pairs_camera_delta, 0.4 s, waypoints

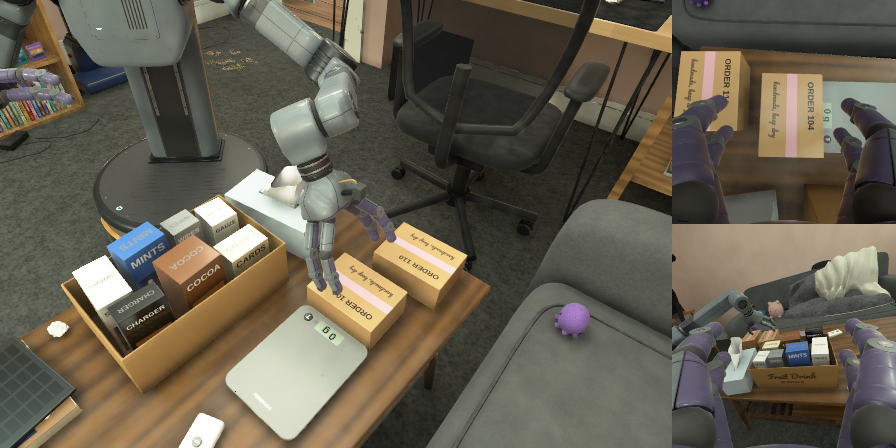R -560 -187 769, 85 42 -31, -52 73 -45, 151, tips 22 -87 176, 22 87 176, -22 87 176, -22 -87 176. L 38 65 825, 39 85 36, -65 53 -55, 144, tips 22 82 176, 22 -82 176, -22 -81 176, -22 81 176. Camera 755, 2 -72 -70

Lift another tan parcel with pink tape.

R: position x=+0 y=+0 z=+0 | L: position x=-12 y=+19 z=+5 rotation rx=-0.6 ry=+0.7 rz=-0.3 grip=-1 thumb thumb_x=+0 thumb_y=+0 thumb_z=+0 index index_x=+0 index_y=+1 index_z=+0 middle middle_x=+0 middle_y=+0 middle_z=+0 ring ring_x=+0 ring_y=+1 ring_z=+0
